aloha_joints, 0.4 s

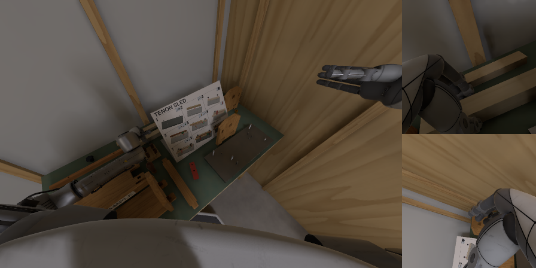R joints 9 65 32 134 -101 69 -59, 478 -276 1337, 48 86 -13, 77 -49 -41, 104, tips 9 -10 133, 25 112 135, 7 113 135, -11 113 131. L joints 3 48 -34 111 -3 -67 99, 556 387 842, 26 -15 -95, -72 -69 -9, 24, tips 14 -25 134, 24 -65 135, 7 -65 135, -12 -65 131. Torso joints 820. Base. Head 6 53. Camera 127 7 1510, 59 6 -80, 10 -99 0
[0.045, 0.831, -0.589, 1.938, -0.059, -1.172, 1.735, 0.23, 0.014, -0.025, 0.134, 0.024, -0.065, 0.135, 0.007, -0.065, 0.135, -0.012, -0.065, 0.131, 0.160, 1.136, 0.554, 2.340, -1.758, 1.210, -1.032, 1.00, 0.009, -0.010, 0.133, 0.025, 0.112, 0.135, 0.007, 0.113, 0.135, -0.011, 0.113, 0.131, 0.820, 0.000, 0.000, 0.000, 0.102, 0.932]

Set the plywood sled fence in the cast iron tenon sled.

[0.046, 0.836, -0.584, 1.953, -0.052, -1.186, 1.732, 0.08, 0.019, -0.067, 0.117, 0.021, -0.041, 0.125, 0.006, -0.052, 0.130, -0.011, -0.058, 0.130, 0.160, 1.136, 0.555, 2.340, -1.757, 1.210, -1.033, 1.00, 0.009, -0.010, 0.133, 0.025, 0.112, 0.135, 0.007, 0.113, 0.135, -0.011, 0.113, 0.131, 0.820, 0.000, 0.000, 0.000, 0.102, 0.932]
